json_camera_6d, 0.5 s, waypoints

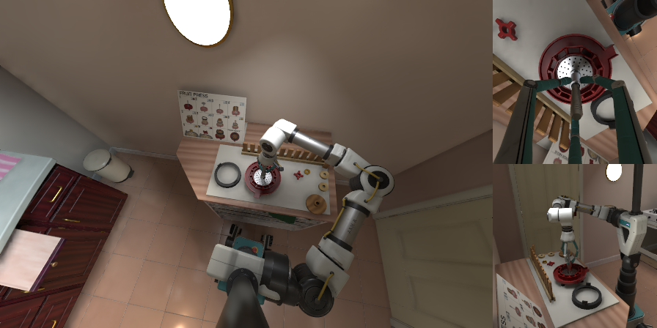R 98 43 888, 0 45 89, -99 13 -6, 20, tips 0 -14 199, 14 10 199, -15 9 199. Base. Camera 945, 0 -44 -90
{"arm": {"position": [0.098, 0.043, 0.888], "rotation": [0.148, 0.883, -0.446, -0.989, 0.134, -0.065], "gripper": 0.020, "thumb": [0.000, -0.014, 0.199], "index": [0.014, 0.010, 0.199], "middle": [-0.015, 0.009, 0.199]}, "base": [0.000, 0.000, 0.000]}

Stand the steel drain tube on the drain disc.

{"arm": {"position": [0.098, 0.048, 0.896], "rotation": [0.139, 0.884, -0.446, -0.990, 0.127, -0.059], "gripper": 0.006, "thumb": [0.000, -0.011, 0.198], "index": [0.010, 0.008, 0.198], "middle": [-0.011, 0.007, 0.198]}, "base": [0.000, -0.001, 0.000]}
